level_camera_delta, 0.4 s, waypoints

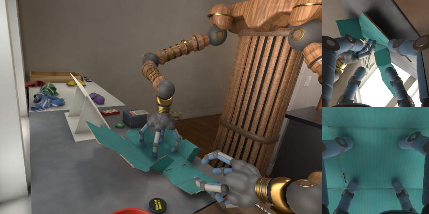R 39 442 794, 0 100 0, -18 0 -98, 120, tips 0 -70 179, 71 0 179, 0 70 179, -71 0 179. L 208 387 533, -51 42 75, 23 91 -35, 71, tips 0 45 179, 45 0 179, 0 -45 179, -45 0 179. Base. Camera 1323, 3 29 96, 99 -11 0

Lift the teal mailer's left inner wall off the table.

R502510500500501500501i500505501m501500500r510498500 L493480512508500505496t500495499i500500500m500500500r500500500 B500500500
